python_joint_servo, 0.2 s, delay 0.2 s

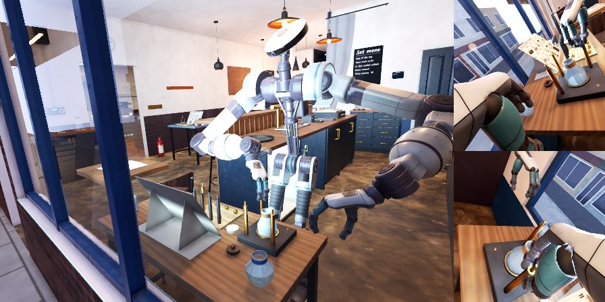R joints 50 35 -77 127 21 -68 42, 437 82 879, 3 3 -100, 71 70 5, 7, tips 20 42 153, 35 72 154, 8 67 153. L joints 31 74 -43 94 128 -44 -78, 569 432 892, 13 -23 -96, -47 84 -26, 68, tips 21 -14 153, 34 -102 155, 9 -102 154. Torso joints 553. Base. Camera 1310 658 1338, -73 -65 -22, -65 76 -6
right.servo_j([0.881, 0.610, -1.350, 2.211, 0.370, -1.180, 0.737])
right.gripper.move(0.007)
right.move_thumb(0.020, 0.042, 0.153)
right.move_index(0.035, 0.072, 0.154)
right.move_middle(0.008, 0.067, 0.153)
left.servo_j([0.547, 1.295, -0.746, 1.634, 2.237, -0.762, -1.362])
left.gripper.move(0.068)
left.move_thumb(0.021, -0.014, 0.153)
left.move_index(0.034, -0.102, 0.155)
left.move_middle(0.009, -0.102, 0.154)
torso.move(0.553)
base.move(0.000, 0.000, 0.000)

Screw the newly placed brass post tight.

right.servo_j([0.880, 0.609, -1.351, 2.211, 0.368, -1.180, 0.736])
right.gripper.move(0.024)
right.move_thumb(0.021, 0.036, 0.153)
right.move_index(0.035, 0.080, 0.154)
right.move_middle(0.009, 0.081, 0.154)
